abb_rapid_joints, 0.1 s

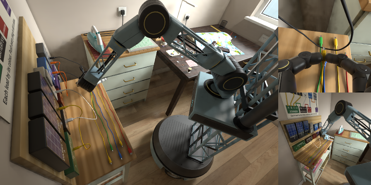R joints -20 58 6 87 -82 50 -145, 893 146 790, 54 -55 -64, -64 -76 11, 4, tips 0 -17 158, 30 124 158, 0 11 161, -30 126 155. Torso joints 447. Base. Camera 335 702 1519, 18 -64 -75, -92 -37 10
MoveAbsJ [-19.8,57.5,5.5,87.2,-82.0,50.1,-145.2], vmax, fine, tool0;
g_MoveTo 4.1;
Set_thumb [0.0,-16.5,158.3];
Set_index [30.3,124.0,157.7];
Set_middle [0.0,10.9,160.7];
Set_ring [-30.3,126.1,155.3];
Set_torso [446.6];
Set_base [0.0,0.0,0.0];

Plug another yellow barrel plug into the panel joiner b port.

MoveAbsJ [-20.0,53.5,3.2,96.6,-87.2,47.0,-139.8], vmax, fine, tool0;
g_MoveTo 0.0;
Set_thumb [0.0,-9.0,154.2];
Set_index [30.3,124.0,157.8];
Set_middle [0.0,-0.7,154.0];
Set_ring [-30.3,126.2,155.2];
Set_base [0.2,0.0,0.0];
